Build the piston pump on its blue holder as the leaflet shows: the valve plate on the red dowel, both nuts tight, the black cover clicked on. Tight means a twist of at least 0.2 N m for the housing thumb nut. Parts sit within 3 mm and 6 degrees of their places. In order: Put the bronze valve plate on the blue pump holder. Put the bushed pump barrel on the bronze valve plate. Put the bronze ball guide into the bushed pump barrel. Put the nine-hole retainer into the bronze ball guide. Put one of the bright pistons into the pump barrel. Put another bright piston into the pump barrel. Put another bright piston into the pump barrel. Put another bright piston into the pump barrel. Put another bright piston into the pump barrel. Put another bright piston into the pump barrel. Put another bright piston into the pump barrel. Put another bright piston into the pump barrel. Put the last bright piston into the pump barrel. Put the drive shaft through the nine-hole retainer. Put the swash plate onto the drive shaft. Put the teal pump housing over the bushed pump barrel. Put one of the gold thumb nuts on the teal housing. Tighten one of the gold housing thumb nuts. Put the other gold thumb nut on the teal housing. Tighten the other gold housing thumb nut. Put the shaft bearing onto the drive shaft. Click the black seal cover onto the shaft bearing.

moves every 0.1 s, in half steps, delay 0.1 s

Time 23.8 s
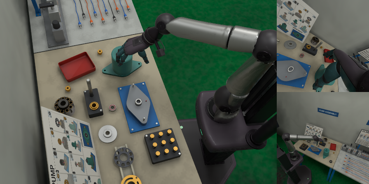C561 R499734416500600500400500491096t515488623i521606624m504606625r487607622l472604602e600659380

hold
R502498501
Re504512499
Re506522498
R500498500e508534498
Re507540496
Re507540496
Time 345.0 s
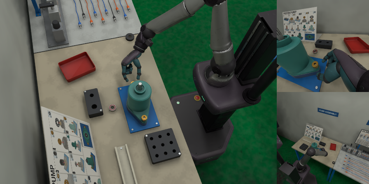C561 R497778423518574435404500473024t516519624i515572625m506544574r490540566l479539559e574679460

R515498422
R534500434t505504501
R552502455t513508502
R547498489496500500500t514513501
R530498517492496499500t504506500
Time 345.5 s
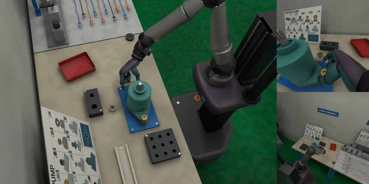C561 R498778410518574435404500473029t513515625i515574625m506544574r490540566l479539559e574678456

R509498531487492495500t499500499
R492498539481488494500
R487500537481484494500t498502499i500499500
R491500527485480493500t500507499i501494499m500500499r500500499l500500499
R495500513491474495500t499501500i500499500m500499500r500501500l500499500
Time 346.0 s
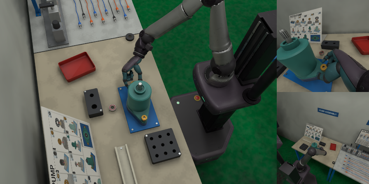C561 R500778415523568430405499468024t515520624i515574625m506544574r490540566l479539559e572680461

R498500502496470496500t500505500i500494500m500500499r500500499l500500499
R498500500498466496500t500499501i500500501m500500501r500500501l500500501
R498502500496466496500t501506499i501494499m500500499r500500499l501500499
R498502498493466495500t500497500i500501500m500500501r500500501l501500501
R496500498491466495500
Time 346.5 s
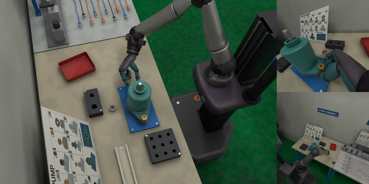C561 R500778417540564434414501449016t515525624i516569625m506543574r490540566l478539559e564686465

R496500496491466495500l500500501
R498500496491468495500
R500500496491474495500
R500500498491480495500
hold
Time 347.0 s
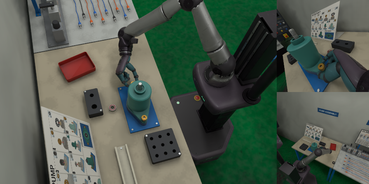C561 R499778417557558442428500430019t515523624i516571625m506543574r490540566l479539560e555694468

R500498500498494498500
hold
hold
R502500500
hold
hold
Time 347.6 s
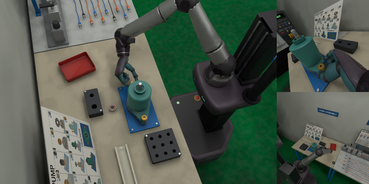C561 R499778417561556443432500427019t515523624i516571625m506543574r490540566l479539560e553696468

hold
hold
hold
hold
R504498498
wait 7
R502498500
R502496502500498500500t500504500i500497500
R502498502
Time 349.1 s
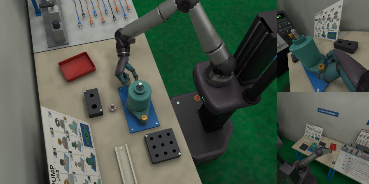C561 R499778416561556443432500427019t515523624i516570625m506543574r490540566l479539560e553696468

R502500500500500500500i500496500
R504500500502506502500t500503500i500497500
R504500500504512502500i500496500
R506498501506520503500t500503500
R506498503507528505500i500501500
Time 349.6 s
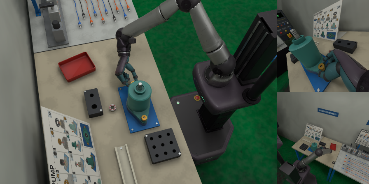C561 R500778416559557442430500429012t515527624i516566625m506543574r490540566l479539560e554695468

R506498503507532505500t500505499i500494498
R506498503507536505500t502520494i503478493m500500497r500500497l500500498
R506498501504536504500t504533486i506465484l501500497
R506498503502536504500t505537482i507462480m500500497r500500497
R504498504502536502500t505537482i507462480m500500497r500500497l501501497
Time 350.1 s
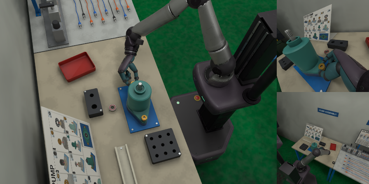C561 R500778416542561433415500447008t514531623i516564625m506543572r490540564l479539557e562688467

R505498506500536502500m500500497r500500497
R505498506498538502500m500500497r500500497l500500498
R504498504496538500500m500500497r500500497l500500498
R504500504496538500500
R502500504494536499500t507535483m500500497r500501497l500501498
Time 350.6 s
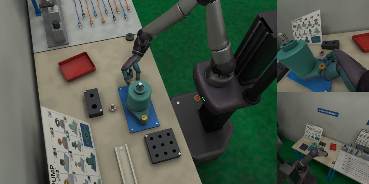C561 R500778416524561424405500470008t513532623i516565625m506543567r490540559l479540554e570683465

R503500506494536499500
R503500506492534499500
R503500506492528499500m500501498r500501499l500501499
R501500506494520501500
R500498504496512500500
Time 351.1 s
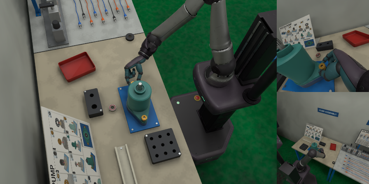C561 R500778416507557418400500492008t514532623i516565625m507544564r490541557l478541552e575681465

Rt508535483i507461479m500501499r499501499
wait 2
Rt506528489i505469487
R498496502t502510497i501489497
R498496502502496502500t500499500i500501500
R498496500504488502500t500497500i501503500
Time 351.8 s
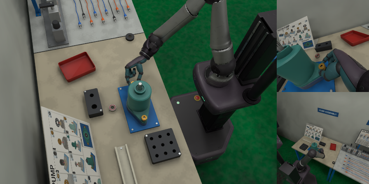C561 R500778417504556417400500495010t513530623i515566626m507545562r490542556l478542551e576680465

R496496500506478503500t501496500i501505500
R496496498508472503500t501493500i500506500m500499505r500500503l500499502
R498498498508468501500t502493501i499503500m500499506r500499504l501497503
R498498498506466501500t501497501i499500500m500500506r500498507l501498505
R498498498506464501500m500500506l500499503
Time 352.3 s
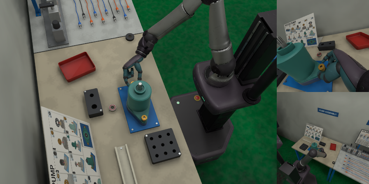C561 R500778417516560422402499479021t515522624i515572626m507544567r490541559l478539554e574681465

R498498498504464500500m500499505r500500504l500500502
R498500498504464500500m500500502r500500502l500500502
R498500498502464498500m500500502r500500502l501500502
R498500498500464498500
R498500498498464498500r500500501l501500502
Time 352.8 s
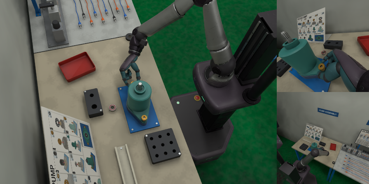C561 R500778417536562430411500455020t515522625i515571626m507544573r490540565l478539558e567685466

R498500498496464496500
R498500498496464496500l500500501
R498500498493466495500
R498500498493468495500
R500500498494474497500
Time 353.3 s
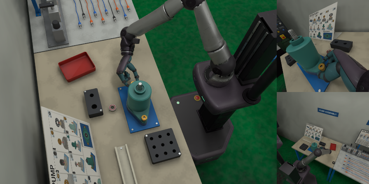C561 R500778417554559440425500434020t515522625i515571626m507544574r490540566l479539560e558691468

R500498498496482496500
R502498500496490498500
R502498500t500505500i500494500
R502500500
Rt500505500i500494500
